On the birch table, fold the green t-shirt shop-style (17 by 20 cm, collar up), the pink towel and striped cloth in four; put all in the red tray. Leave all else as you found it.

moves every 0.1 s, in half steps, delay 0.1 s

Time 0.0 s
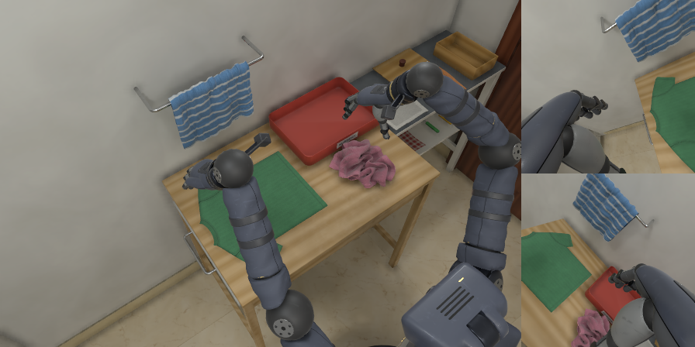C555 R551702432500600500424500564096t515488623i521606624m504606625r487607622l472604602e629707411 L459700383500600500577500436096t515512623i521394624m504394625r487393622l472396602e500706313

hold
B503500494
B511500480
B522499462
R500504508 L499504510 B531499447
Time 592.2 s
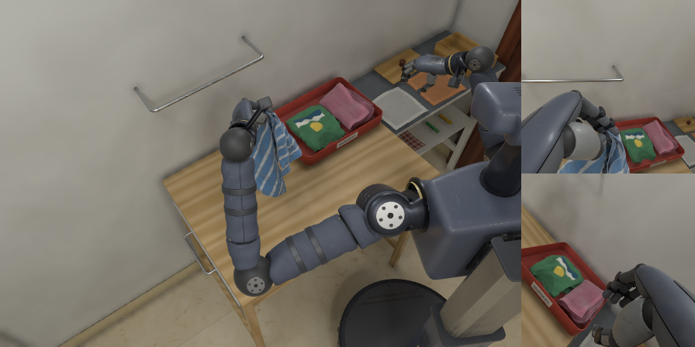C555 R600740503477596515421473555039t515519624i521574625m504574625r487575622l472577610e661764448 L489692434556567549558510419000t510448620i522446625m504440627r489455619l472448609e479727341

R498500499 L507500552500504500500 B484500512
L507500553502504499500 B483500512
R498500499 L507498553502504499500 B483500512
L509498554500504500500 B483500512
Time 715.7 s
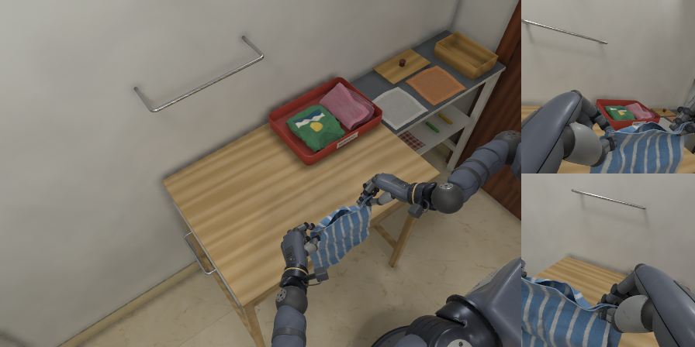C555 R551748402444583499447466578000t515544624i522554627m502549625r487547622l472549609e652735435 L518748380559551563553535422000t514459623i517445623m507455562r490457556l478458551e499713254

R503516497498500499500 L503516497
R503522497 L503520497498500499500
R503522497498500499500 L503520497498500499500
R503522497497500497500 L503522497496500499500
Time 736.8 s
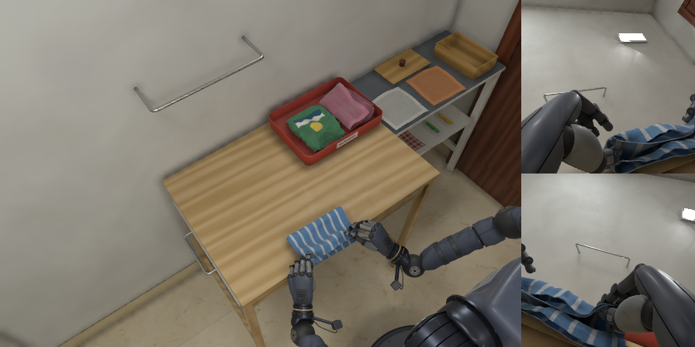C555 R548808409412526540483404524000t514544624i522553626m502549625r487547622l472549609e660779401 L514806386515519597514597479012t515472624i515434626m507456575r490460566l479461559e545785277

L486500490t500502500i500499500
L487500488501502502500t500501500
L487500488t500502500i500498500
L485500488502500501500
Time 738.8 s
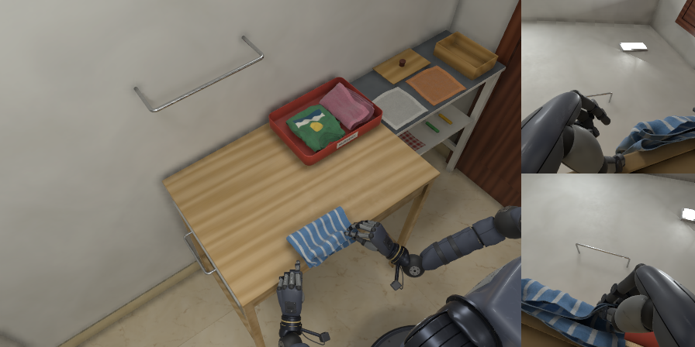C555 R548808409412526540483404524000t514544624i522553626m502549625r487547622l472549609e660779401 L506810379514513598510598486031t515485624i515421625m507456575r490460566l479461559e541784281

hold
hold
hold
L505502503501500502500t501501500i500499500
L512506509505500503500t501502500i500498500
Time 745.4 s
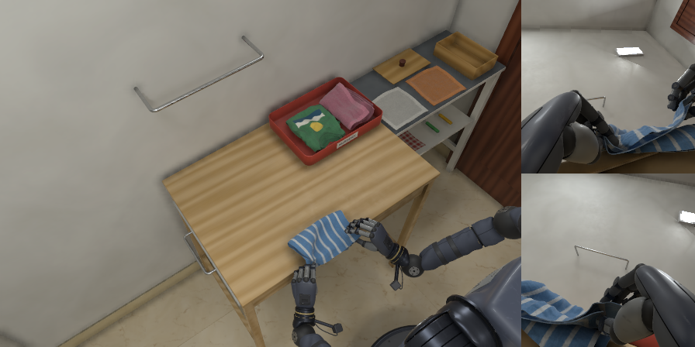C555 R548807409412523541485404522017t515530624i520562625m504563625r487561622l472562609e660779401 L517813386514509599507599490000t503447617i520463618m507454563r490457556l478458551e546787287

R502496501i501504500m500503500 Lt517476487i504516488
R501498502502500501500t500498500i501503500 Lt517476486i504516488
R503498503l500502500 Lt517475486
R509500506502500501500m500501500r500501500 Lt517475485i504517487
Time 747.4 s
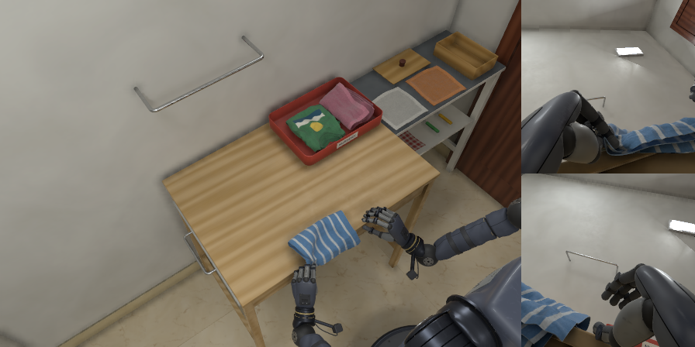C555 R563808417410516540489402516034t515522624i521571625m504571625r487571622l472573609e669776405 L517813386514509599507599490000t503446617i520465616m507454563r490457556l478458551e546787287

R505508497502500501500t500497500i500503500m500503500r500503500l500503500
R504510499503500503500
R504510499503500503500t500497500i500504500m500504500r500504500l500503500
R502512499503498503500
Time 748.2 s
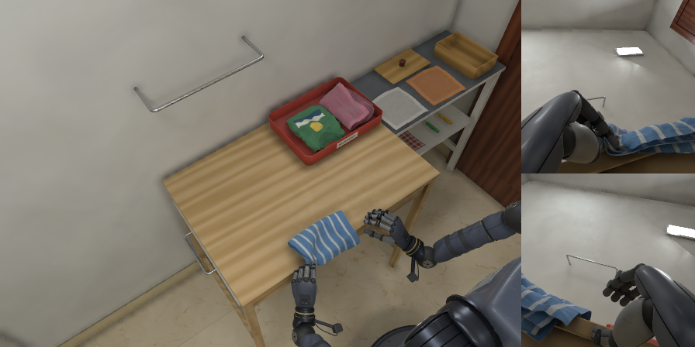C555 R564812417409513540492401512047t515516624i522578625m504578625r487579622l472580609e666778403 L517813386514509599507599490000t503446617i520465616m507454563r490457556l478458551e546787287

hold
hold
hold
R500508500498498499500t500497500i499503500m500503500r500503500l500503500
R498514499t500496500i499504500m500504500r500504500l500504500
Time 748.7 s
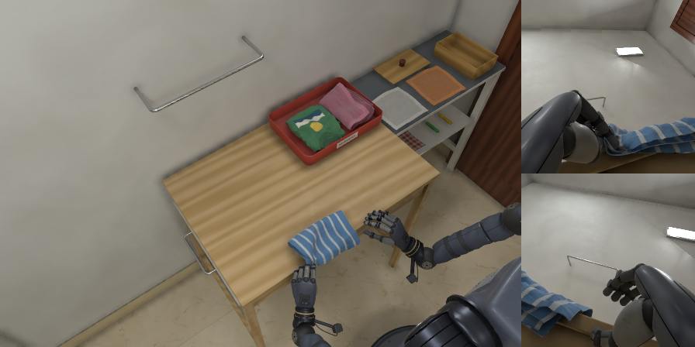C555 R564813417409512540492401511048t515515624i521578625m504579625r487579622l472581609e666778403 L517813386514509599507599490000t503446617i520465616m507454563r490457556l478458551e546787287

R496518499496498499500t500495500i500505500m500505500r500505500l500504500
R495516497496498499500l500503500
R491514496498496499500t500496500i500504500m500504500r500504500l501502500
R489512493499498498500l500503500
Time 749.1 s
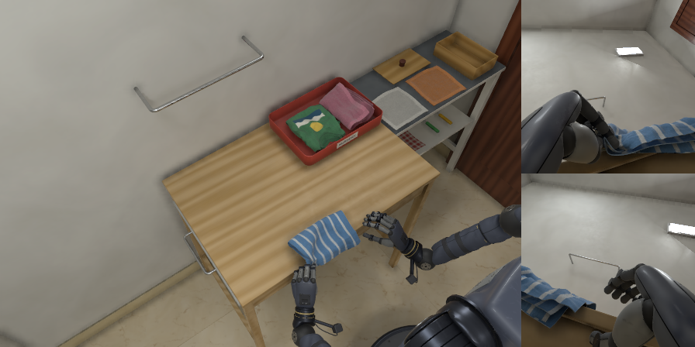C555 R563817416408513537491401513058t515511624i521583625m504584625r487584622l472586609e663779401 L517813386514509599507599490000t503446617i520465616m507454563r490457556l478458551e546787287

R489510495499498498500t500496500i500504500m500504500r500504500l500503500
R489508493l500503499
R486506492t500496500i500504500m500504500r500504500l500503499
R484506492
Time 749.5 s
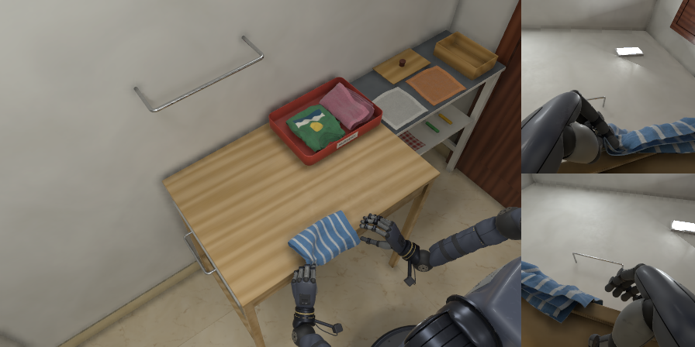C555 R561819415408514536490401514066t515507624i521588625m504588625r487588622l473589609e660780399 L517813386514509599507599490000t503446617i520465616m507454563r490457556l478458551e546787287

R480504491t500496500i500503500m500503500r500503500l500505498
R476502490i500502500m500502500
R474502489t500497500i500502500m500502500r500502499l500504499
R474500489
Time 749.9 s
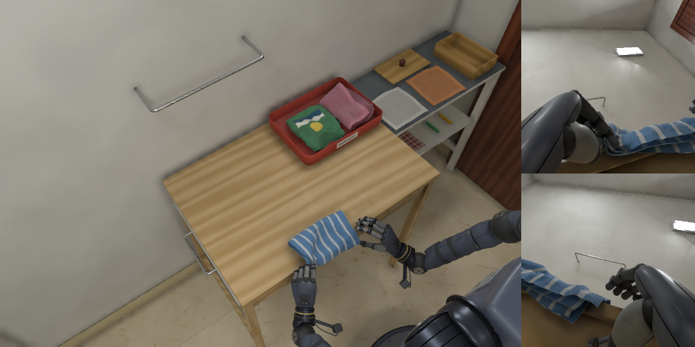C555 R556820413408514536490401514073t515503624i521591625m504591625r487591622l473590609e655781397 L517813386514509599507599490000t503446617i520465616m507454563r490457556l478458551e546787287

R473500487l499503499
R473500487
R471500486
R473500487
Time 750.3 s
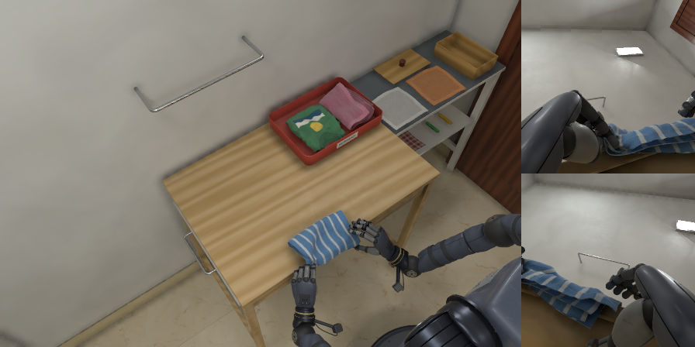C555 R550820410408514536490401514075t514501624i521592625m504592625r487593621l472594607e650781394 L517813386514509599507599490000t503446616i520465616m507454563r490457556l478458551e546787287

R478500488
R484500492t501501500l500499500
R491498494
Rt500502500i500498500r500497500l500498501
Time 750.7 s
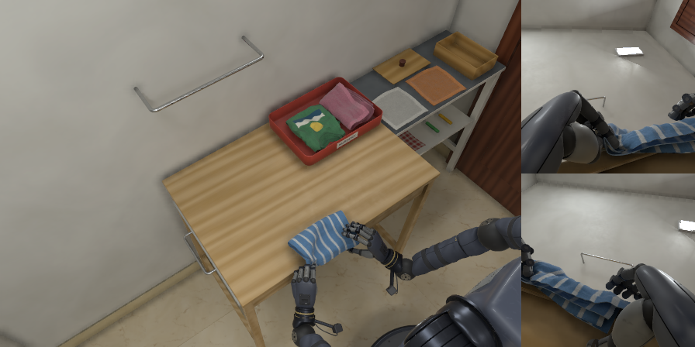C555 R545820408408514536490401514075t515502624i521592625m504592625r487593621l472593608e647782392 L517813386514509599507599490000t503446616i520465616m507454563r490457556l478458551e546787287

R501496498t500507500i500496500m500498500
R501492498t500505500i500495500m500497500r500496500l500496501
R499490498t500509500i500495500r500497500l500497501
R501492498t501520499i500489500m500493500r500496500l500496501
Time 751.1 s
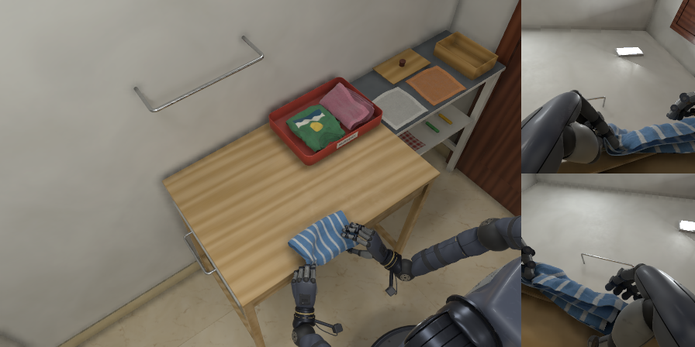C555 R545819407408514536490401514067t515507624i521587625m504590625r487589621l473590609e648781393 L517813386514509599507599490000t503446616i520465616m507454563r490457556l478458551e545787287

R501492498t500501500i500498500m500499500r500496500l500497500
R502492499t500508500i500494500m500496500r500492500l500493500
R503492497t499492500i500502500m500497500r500497500l500499500
R503494495t500497500i500499500m500496500r500497500l500498500
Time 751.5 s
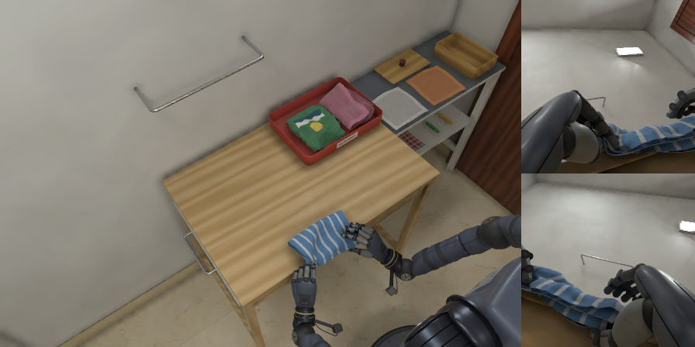C555 R546817407408514536490401514051t515517624i521580625m504585625r487582621l472584609e649781394 L517813386514509599507599490000t503446616i520465616m507454563r490457556l478458551e545787287

R503494495t500496500m500496500
R505494495t500501500i500497500m500496500r500497500l500496500
R506494493t500505500m500499500r500495500l500495500
R506494493t501516498i500492499m500497499
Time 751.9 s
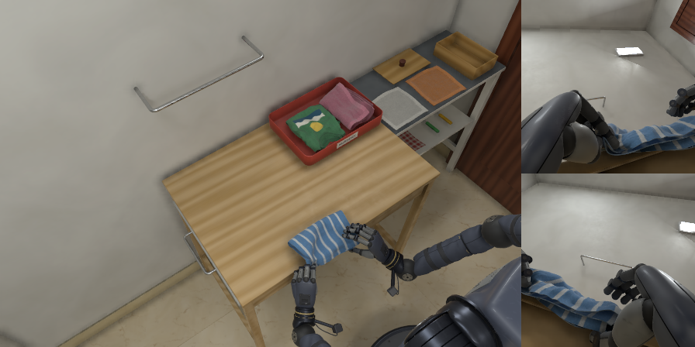C555 R546816406408514536490401514052t515513624i521580625m504581625r487580621l473582609e651781395 L517813386514509599507599490000t503445616i520466616m507454563r490457556l478458551e545787287

R506492493t500503500i500498500m500499500r500496500l500496500 Lt516477487i503514489
R506492493t501513498i500492499m500494499r500495500l500496500
R505492495t499496501i500500501m500498501r500499500l500499500
R505492495t500503500i500498500m500499500r500497500l500497500
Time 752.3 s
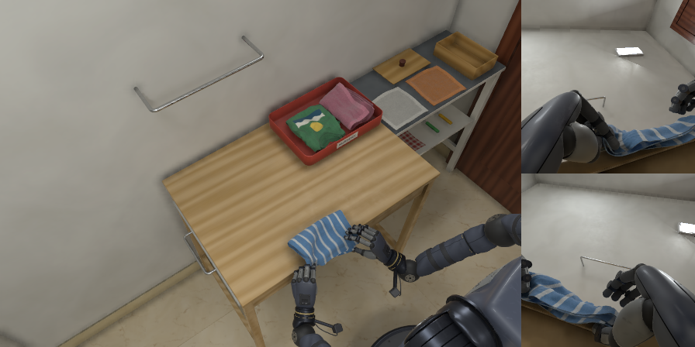C555 R548814404408514536490401514035t516525623i521573625m504577625r487574621l473576609e654781396 L517813386514509599507599490000t503444615i520467615m507454563r490457556l478458551e545787287

R503492495t500512497i500493499m500497499r500497500l500496500
R503494495t500499500i500498500m500495500r500498500l500498500 Lt515481489i503511491
R505492495 Lt513483490i501506495
R505492495t500495502i500502501m500501501r500498500l500499500 Lt512484491i501504496
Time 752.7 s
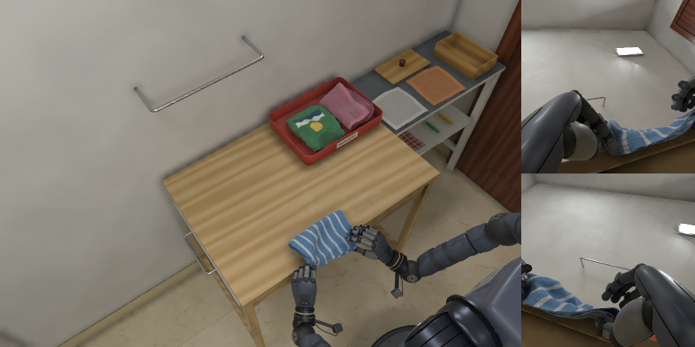C555 R549812403408514536490401514031t515526623i521571625m504573625r487572621l473574609e655781397 L517813386514509599507599490000t506440614i522474610m506453563r490457556l478458551e545787287

Rt500497501m500499500r500500501l500500499 Li501504497
R501498498l500500499
Rr500501500l500501500
Rm500499500
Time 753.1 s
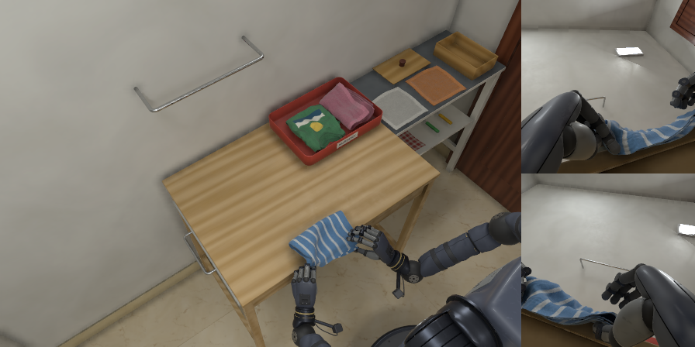C555 R549812403408514536490401514034t515523624i521571625m504572625r487572622l473574609e656781397 L517813386514509599507599490000t507440614i522473611m506452563r490457556l478458551e545787287

Rt500502500i500497500m500496500r500497500l500497501
Rt500505499i500498500m500499500r500495500l500494500
R500502500t500503500i500497500m500498500r500497500l500497500
Rt500504500i500496500m500495500r500496500l500496500
R501502498i500495500m500495500r500495500l500495500
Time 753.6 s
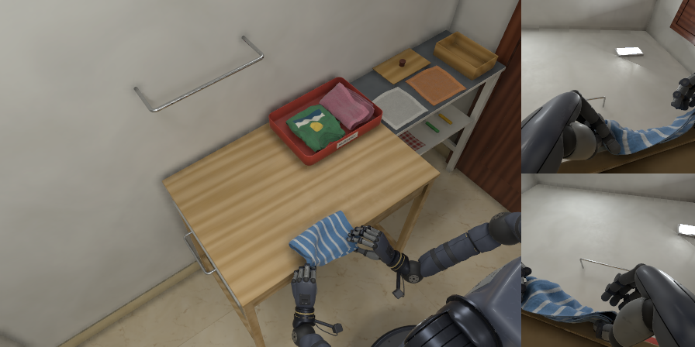C555 R549812403408514536490401514028t515526624i521568625m504570625r487568622l473570609e656781397 L517813386514509599507599490000t507440614i522473611m506452563r490457556l478458551e545787287

R501502498t500503500i500495500m500495500r500495500
R500504500t500504500i500495500m500495500r500495500l500495500
Ri500495500m500495500r500495500l500495500
R501502498t500504500i500495500m500495500r500495500l500495500
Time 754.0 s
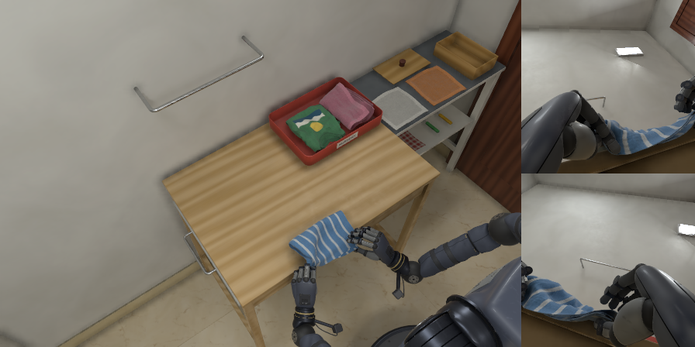C555 R549813403408514536490401514016t515531624i521561625m504562625r487561622l472563609e655781396 L517813386514509599507599490000t507440614i522473611m506452563r490457556l478458551e545787287

R501502498t500504500i500495500m500495500r500494500l500495500
Rt500504500i500495500m500495500r500494500l500495500
R500502500t500504500i500494500m500495500r500494500l500495500
Rt500504500i500494500m500495500r500494500l500495500
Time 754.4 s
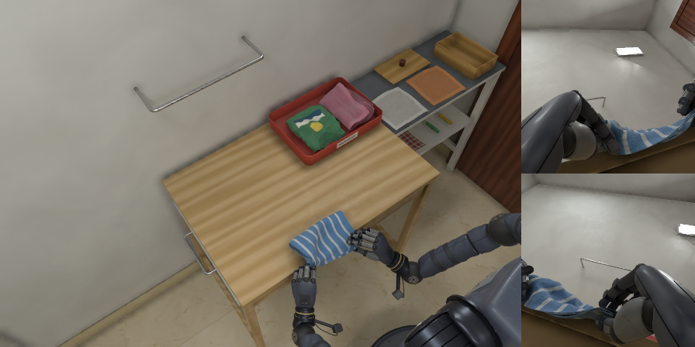C555 R549813403408514536490401514006t516535624i521555626m504556625r487554622l472556609e655781396 L517813386514509599507599490000t507440614i522473611m506452563r490457556l478458551e545787287

R500500500t499504500i500494499m500495500r500494500l500495500
Rt499505500i500493499m500495500r500495500l500495500
Rt500507499m500494499l500495500
Rt500505499i500497499m500498499 Lm500502500
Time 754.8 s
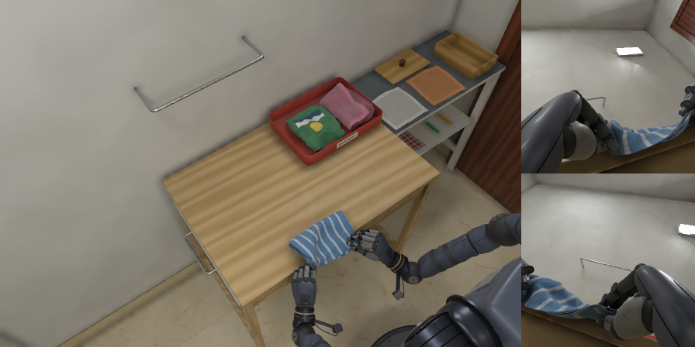C555 R549813403408514536490401514002t515535626i522551626m504552626r487548622l472550609e655781396 L517813386514509599507599490000t507440614i522473611m506452563r490457556l478458551e545787287

Rt501514496i499492497m501496498
Rt502522493i498489496m501494497
Rt502526490i498487494m501492496
hold
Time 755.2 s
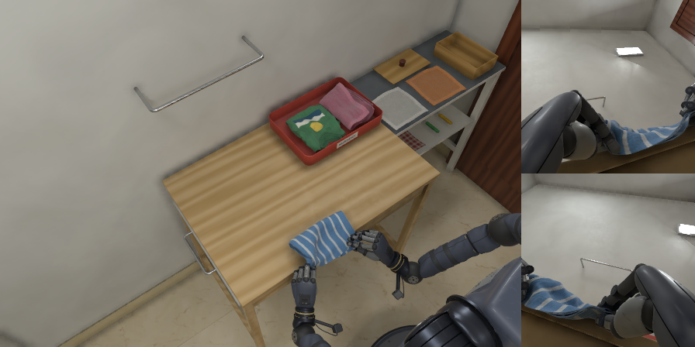C555 R549813403408514536490401514001t515536625i520553626m504551626r487547622l472548609e655781396 L517813386514509599507599490000t507440614i522473611m506452563r490457556l478458551e545787287

hold
Ri500484494
Lt511485492m500502500
Lt509492497i500497502m500503502r500501502l500501501
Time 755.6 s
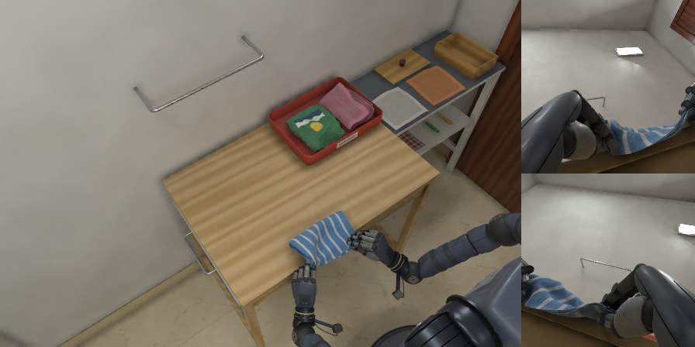C555 R549813403408514536490401514001t515536625i521552626m504551626r487547622l472548609e655781396 L517813386514509599507599490000t507440614i522473611m506452563r490457556l478458551e545787287

Lt506508504i496480511m500504506r500502506l501501503
Lt507523509i494469514m500504510l501503506
L502500499t508527510i494465515m500505508l501502507
Lt511525508i495467511m500502505r500500502
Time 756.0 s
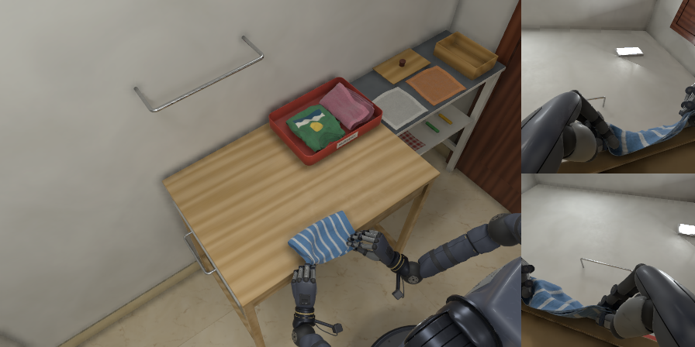C555 R549813403408514536490401514001t515536625i522552626m504551626r487547622l472548609e655781396 L517813386514509599507599490000t504454620i519457620m506456572r490459562l479461557e546787287

Lt515524506i495467507m500500503r500500502
Lt512519503i497482502r500500502
L500500500t503508500i499498499r500500502l500500501
Lt498497499i501507499r500500502
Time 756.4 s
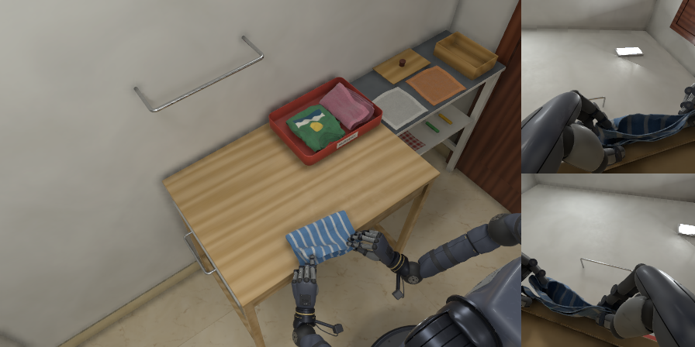C555 R549813403408514536490401514001t515536625i522552626m504551626r487547622l472548609e655781396 L517813386514509599507599490020t519477625i514428627m506456575r490459564l479461559e546787287

L501498496t496496499i501505499
hold
L501500498t499502500i500498500r500501501
Li500498500
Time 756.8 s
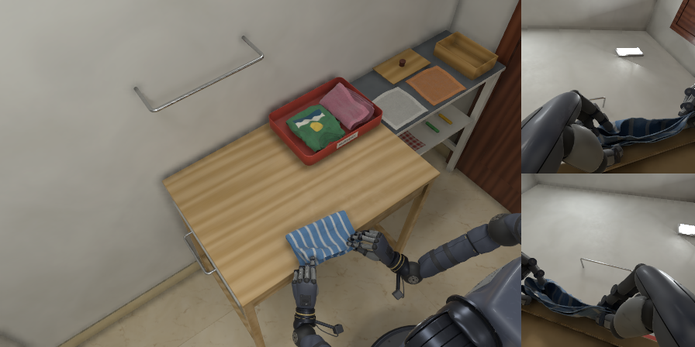C555 R549813403408514536490401514001t515536625i522552626m504551626r487547622l472548609e655781396 L517813386514509599507599490014t516474624i515432626m506456575r490459565l478461560e546787286

L501500498
hold
Lt500502500i500497500
hold
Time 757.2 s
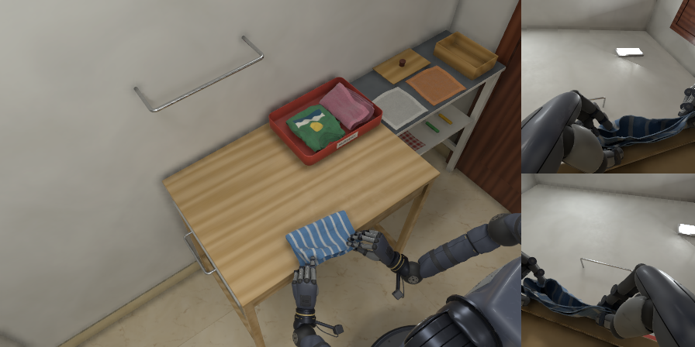C555 R549813403408514536490401514001t515536625i522552626m504551626r487547622l472548609e655781396 L517813385514509599507599490017t515476625i515431626m506456575r490460566l478461560e546787286

hold
hold
Lt500502500i500499500
L502500499
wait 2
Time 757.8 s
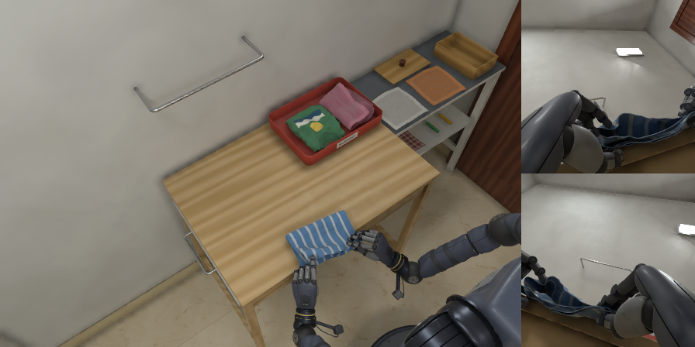C555 R549813403408514536490401514001t515536625i522552626m504551626r487547622l472548609e655781396 L517813385514509599507599490021t515479625i516428626m506456575r490460566l478461560e546787286

hold
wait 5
L496500493t500501500i500499500
L493500486t500503500i500497500
L491502479
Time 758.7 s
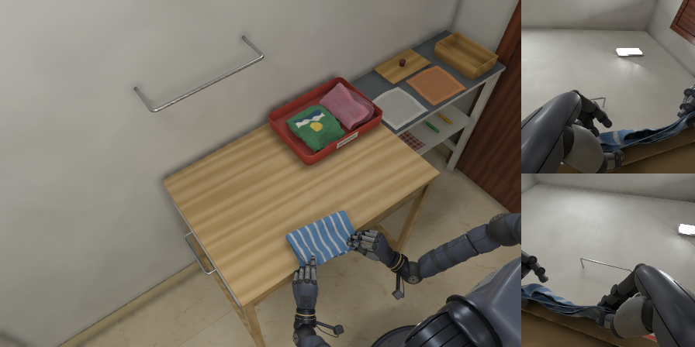C555 R549813403408514536490401514001t515536625i522552626m504551626r487547622l472548609e655781396 L517813384514509599507599490022t515479625i516427626m506456575r490460566l478461560e546787285

L490502477
L487502472t500504500i499497500
L484500467t500503500
R502500501 L485500463t500504500i500495500
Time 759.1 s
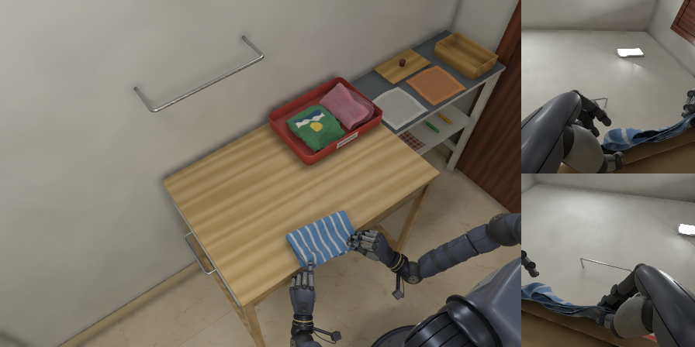C555 R549813403408514536490401514001t515536625i522552626m504551626r487547622l472548609e655781396 L514813379514509599507599490028t515483625i515424626m506456575r490460566l478461560e545786282

R501500502500498500500 L485500463t500502500i500498500
R503500503500496500500 L488500468t500503500i500497500
R505498503500496500500 L489498472t500503500i500498500
R505498503500496500500 L491498479i500497500
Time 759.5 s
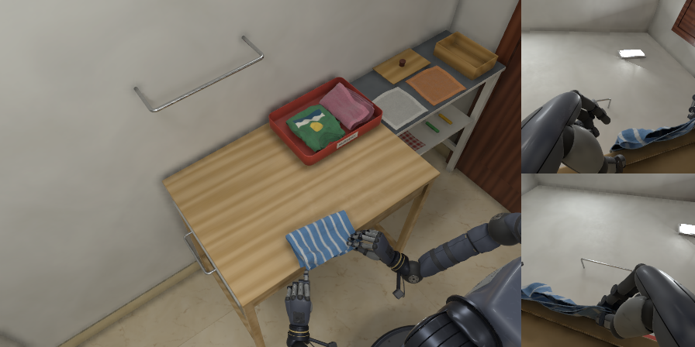C555 R550813403407514534490401514001t515536625i522552626m504551626r487547622l472548609e656781397 L511813371514509599507599490033t515487625i515420626m506456575r490460566l478461560e543785278

R507498504500494500500 L494498484t500503500i500497500
R507500506500494500500 L498500491t500504500i500496500
R509500506500494500500 Lt500504500
R509498506500492500500 L500500500t500505500i500495500
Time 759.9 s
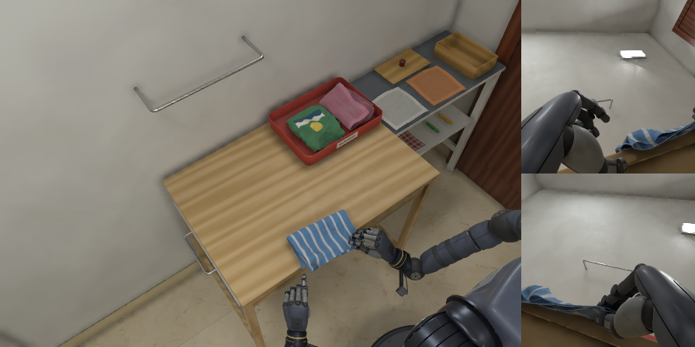C555 R551813404406514531489401513001t515536625i522552626m504551626r487547622l472548609e657780399 L510813369514509599507599490038t515490625i515416626m506456575r490460566l478461560e543784276

R509498506500492500500 Lt500505500i500495500
R509498506500492500500 Lt500506500i500494500
R509500506500492500500 Lt500506500i500495500
R507500506500494500500 Lt500505500i500495500
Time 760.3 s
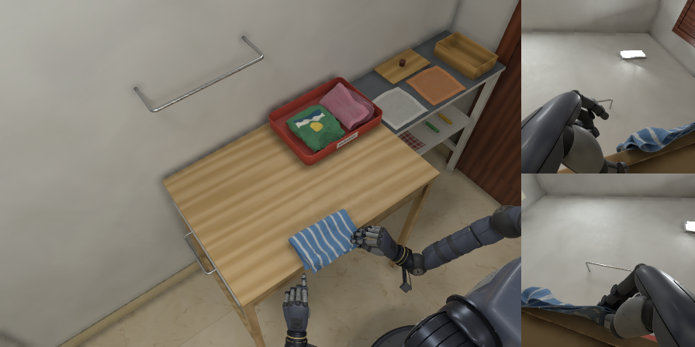C555 R552813405404514525488401513001t515536625i522552626m504551626r487547622l472548609e659778402 L510813369514509599507599490048t515496625i515410626m506456575r490460566l478461560e543784276

R507500504500494500500 Lt500506500i500494500
R505498503500494500500
R505498505500496500500 Lt500506500i500495500
hold
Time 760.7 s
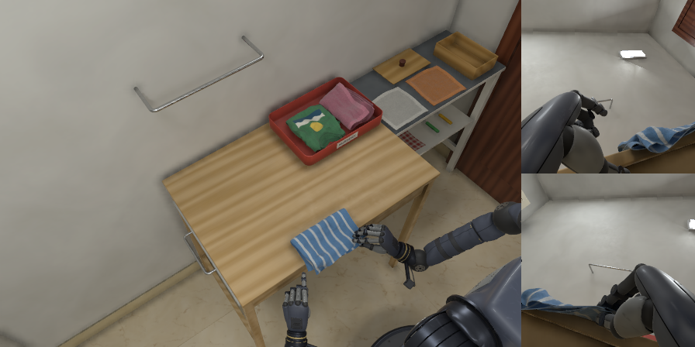C555 R554812406403514521488401512001t515536625i522552626m504551626r487547622l472548609e660777404 L510813369514509599507599490059t515504625i515402626m506456575r490460566l478461560e543784276

R504500501500498500500
hold
R502500501500498500500
hold
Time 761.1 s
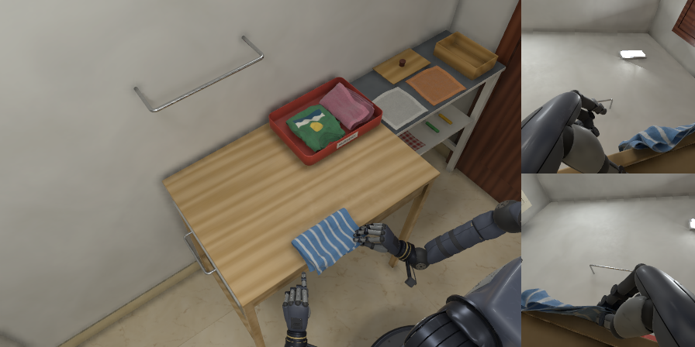C555 R554812406403514520488401512001t515536625i522552626m504551626r487547622l472548609e660777404 L510813369514509599507599490063t515506625i515401626m506456575r490460566l478461560e543784276

hold
hold
Li501499500m500500504r500500501
Lt501502499i503497499m499498520r500502512l501501504
Lt501504499i505495499m498478541r498487541l501500525
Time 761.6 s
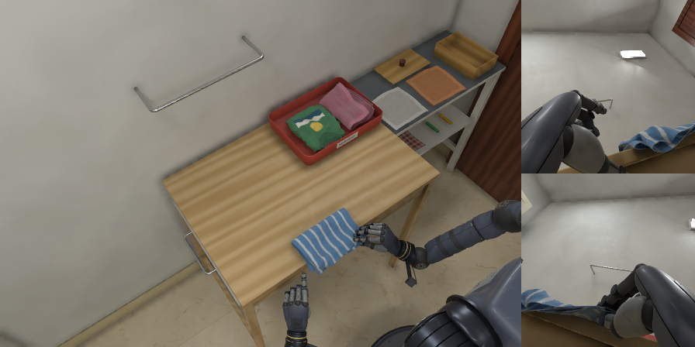C555 R554812406403515519488401512001t515536625i522552626m504551626r487547622l472548609e660777404 L510813369514509599507599490064t515507624i517400626m505457588r490462574l479462562e543784276

Lt500505499i505495499m498445544r496460553l497476546
Lt500504499m499447529r497435540l492442540
Lm500461509r500451516l492437517
Lm500482500r501470500l497462498
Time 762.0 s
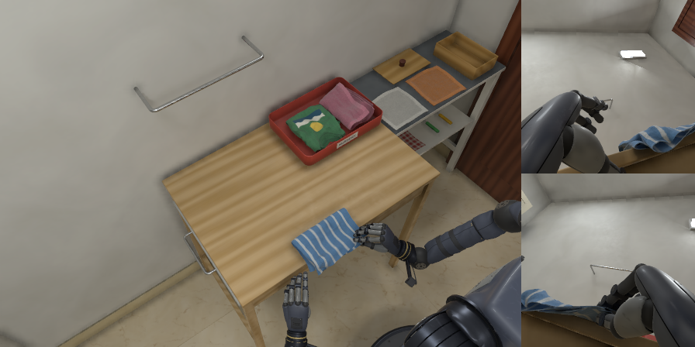C555 R554812406403515519488401512001t515536625i522552626m504551626r487547622l472548609e660777404 L510813369514509599507599490096t515512623i521395624m504402626r487405623l472412609e543784276

Lr501488498l500485493
Lr500493499l500494497
hold
L503500505t500497501i500502501m500503500r500502500l499498499
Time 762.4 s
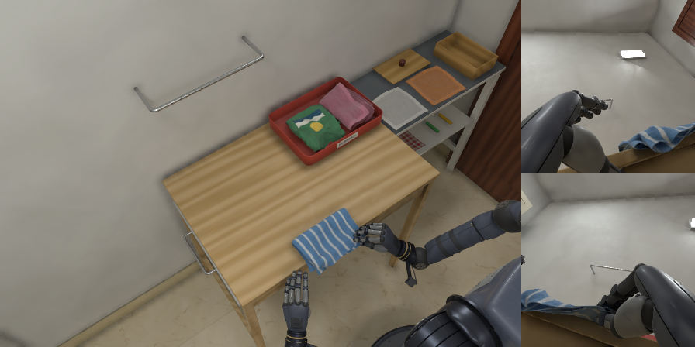C555 R554812406403515519488401512001t515536625i522552626m504551626r487547622l472548609e660777404 L510813369514509599507599490096t515512623i521395624m504394625r488393622l472397603e543784276

L508502517500498500500r500503500
L512502526t500495501i500504501m500505500r500505500l500503502
L514502526498496499500t500496501i500502501m501500500r500504500
L512504526t500491502i500504501m500501500r500505500l501504502
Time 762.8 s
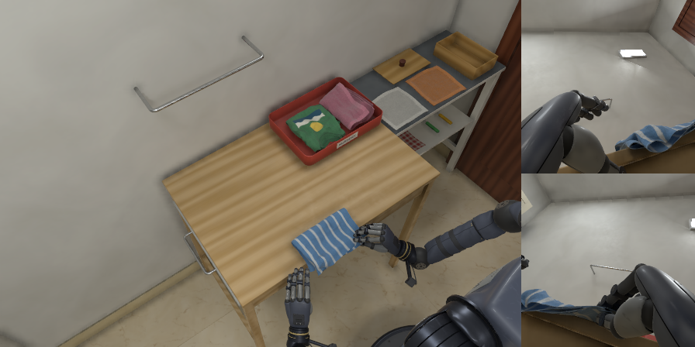C555 R554813406403515519488402512001t515536625i522552626m504551626r487547622l472548609e660777404 L512813374512510599508599489093t515506625i521398625m504397625r488399622l472400604e545785278

R500498500 L512504524498498499500t500497500i500504500r500504500
L512504526t500495501i500503501m500502500r500504500l500503501
L514504526500498500500t500501499i500501499m500503500l500501501
L516504527t500498499i500503499m500505500r500505500l500501501
